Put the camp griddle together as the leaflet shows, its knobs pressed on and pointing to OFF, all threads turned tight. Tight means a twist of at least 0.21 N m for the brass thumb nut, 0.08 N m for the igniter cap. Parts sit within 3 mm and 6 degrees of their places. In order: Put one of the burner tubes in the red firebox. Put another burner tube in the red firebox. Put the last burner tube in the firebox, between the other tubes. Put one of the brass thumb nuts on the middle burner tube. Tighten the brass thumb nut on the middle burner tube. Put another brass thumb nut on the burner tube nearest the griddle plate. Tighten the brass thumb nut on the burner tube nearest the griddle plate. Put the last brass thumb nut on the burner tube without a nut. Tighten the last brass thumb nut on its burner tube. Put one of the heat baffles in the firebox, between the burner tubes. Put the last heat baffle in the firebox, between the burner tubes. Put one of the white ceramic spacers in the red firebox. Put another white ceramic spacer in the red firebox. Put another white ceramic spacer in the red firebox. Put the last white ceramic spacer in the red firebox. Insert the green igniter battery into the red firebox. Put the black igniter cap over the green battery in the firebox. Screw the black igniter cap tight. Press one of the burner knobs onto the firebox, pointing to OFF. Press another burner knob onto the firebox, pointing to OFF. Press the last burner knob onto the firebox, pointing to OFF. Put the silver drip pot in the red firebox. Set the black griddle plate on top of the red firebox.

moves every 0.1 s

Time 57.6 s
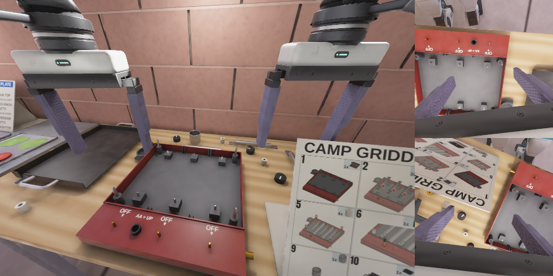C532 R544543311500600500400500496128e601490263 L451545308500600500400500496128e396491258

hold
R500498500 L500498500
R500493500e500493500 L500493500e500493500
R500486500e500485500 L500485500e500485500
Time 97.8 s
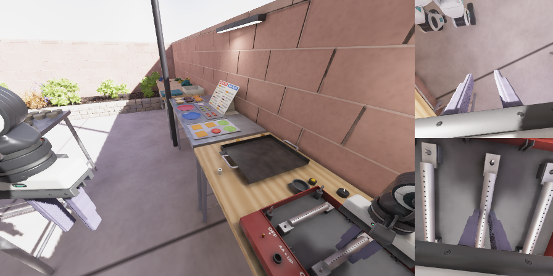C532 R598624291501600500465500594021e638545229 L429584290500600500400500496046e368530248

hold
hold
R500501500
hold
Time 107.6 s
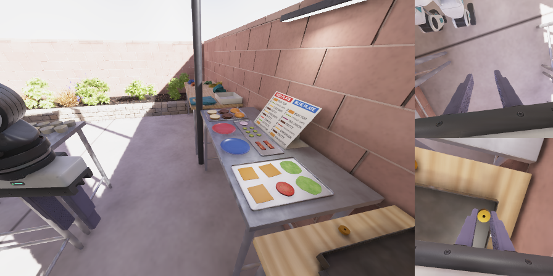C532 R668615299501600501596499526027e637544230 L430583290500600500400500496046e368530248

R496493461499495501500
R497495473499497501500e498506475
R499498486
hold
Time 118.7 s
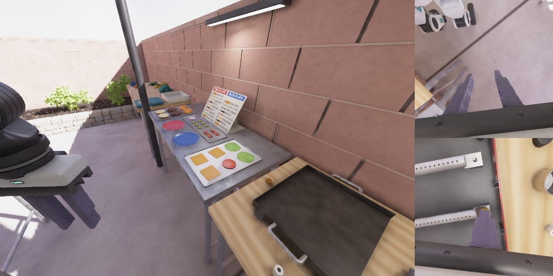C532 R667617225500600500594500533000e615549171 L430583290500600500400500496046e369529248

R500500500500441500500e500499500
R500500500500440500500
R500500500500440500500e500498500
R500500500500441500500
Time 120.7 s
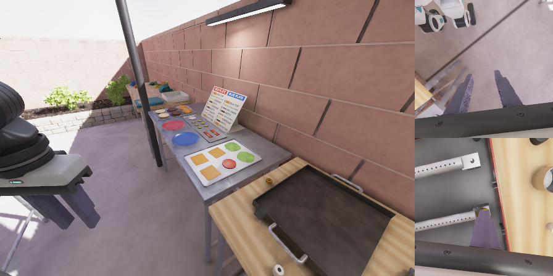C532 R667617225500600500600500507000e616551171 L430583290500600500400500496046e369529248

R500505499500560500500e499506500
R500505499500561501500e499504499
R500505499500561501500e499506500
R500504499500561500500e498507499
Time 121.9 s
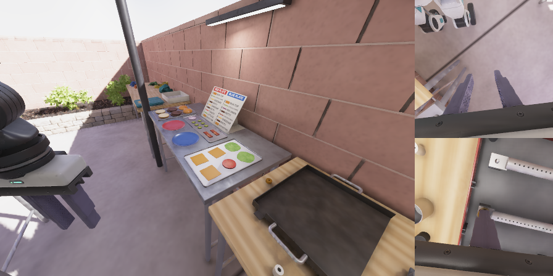C532 R667617225500600500413501450000e615557172 L430583290500600500400500496046e369529248

R500504500500561500500e500495499
R500504500500561500500
R500505500500556501500
R500504500500535501500
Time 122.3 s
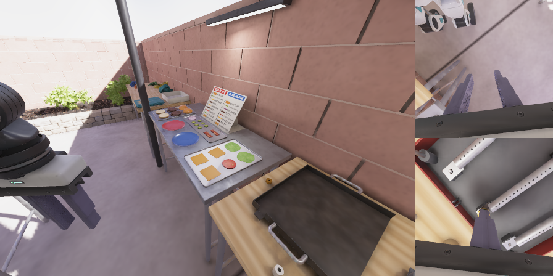C532 R667617225500600500406500534000e616556171 L430583290500600500400500496046e369529248

R500504500500514500500
hold
hold
R500501500
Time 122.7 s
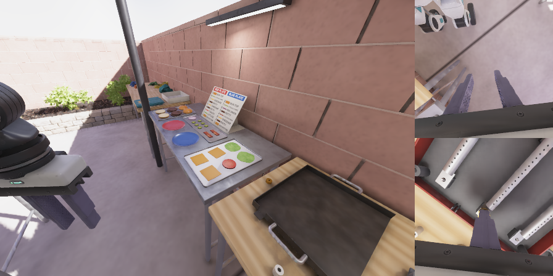C532 R667617225500600500411500545000e615556171 L430583290500600500400500496046e369529248

R500499500500496500500e499504500
R500498500500475500500e500500500
R500499500500454500500
R500500500500444500500e500492498
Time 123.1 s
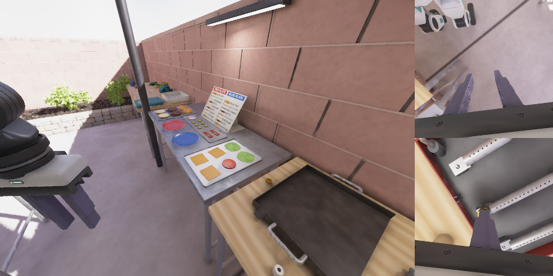C532 R667617225500600500400500499000e615555171 L430583290500600500400500496046e369529248

R500500500500441500500e500495499
R500500500500441500500
R500500500500441500500e500495499
R500500500500441500500
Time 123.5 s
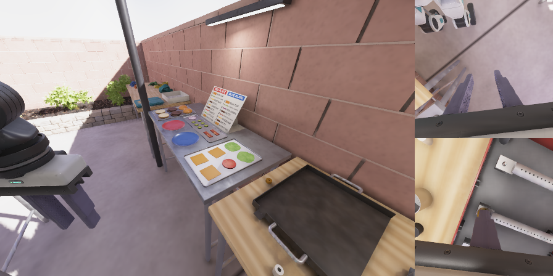C532 R667617225500600500438500421000e615552171 L430582290500600500400500496046e369529248

R500500500501441500500e499498499
R500500500500441500500
R500500500500441500500e500498500
R500500500500440500500
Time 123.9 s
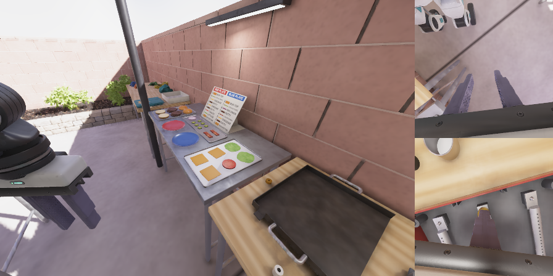C532 R667617225500600500523500403000e615551171 L430583290500600500400500496046e369529248

R500500500500441500500e499496498
R500500500500441500500
R500500500500441500500e499499499
R500500500500441500500
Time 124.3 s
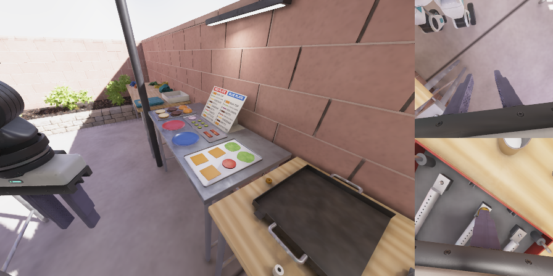C532 R667617225500600500590500457000e616549171 L430583290500600500400500496046e369529248

R500501500501441500500e499498499
R500500500500441500500
R500500500500441500500e500500500
R500500500500441500500
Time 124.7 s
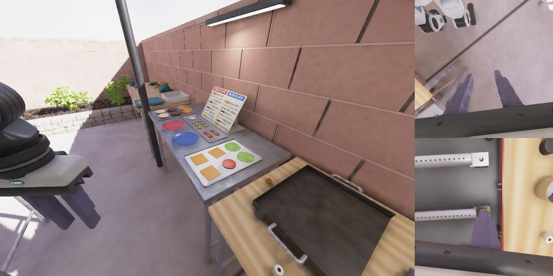C532 R667617225500600500590500543000e615548170 L430583290500600500400500496046e369529248

R500500500500441500500e500498500
R500500500500441500500
R500500500500441500500e500499500
R500500500500441500500
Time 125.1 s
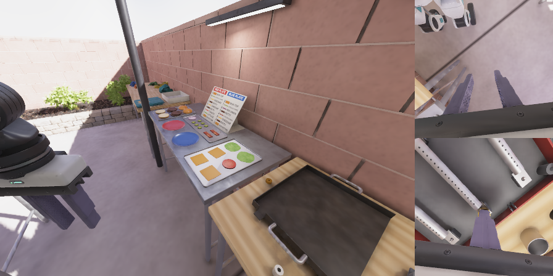C532 R667617225500600501523499597000e615547170 L430583290500600500400500496046e369529248

R500500500500441500500e500500500
R500500500500441500500
R500500500500445500500e500499500
R500503500500465499500
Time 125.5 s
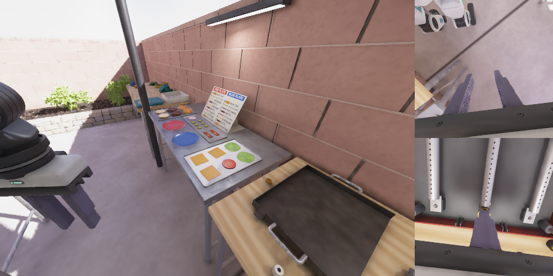C532 R667617225500600501444499583000e616546170 L430583290500600500400500496046e369529248

R500506500500492500500
R500504500500523500500
R500505500500547500500e500502500
R500505500500558500500e500505500
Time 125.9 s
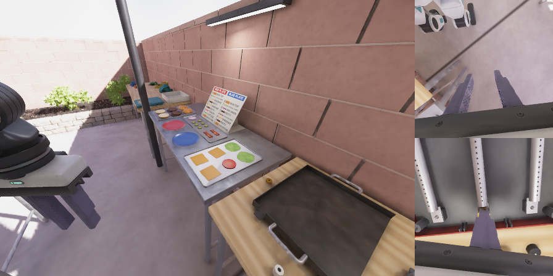C532 R667617225501600500482500598000e616546170 L430583290500600500400500496046e369529248

R501505500500561501500e500505500
R501505499500561501500e500506501
R501504499500560500500e499506500
R500505499500560500500e499502499
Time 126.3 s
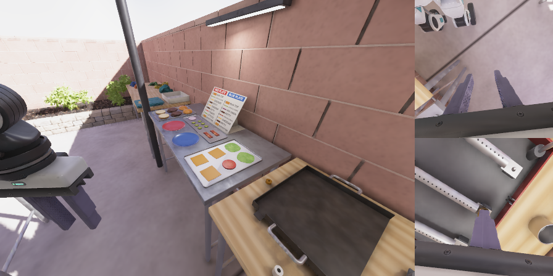C532 R667618225500600500565500576000e616549171 L430584290500600500400500496046e369529248

R500505499500561500500e499504499
R500504499500561500500e499504499
R500504499500561500500e499503499
R500504499500561500500e499506500
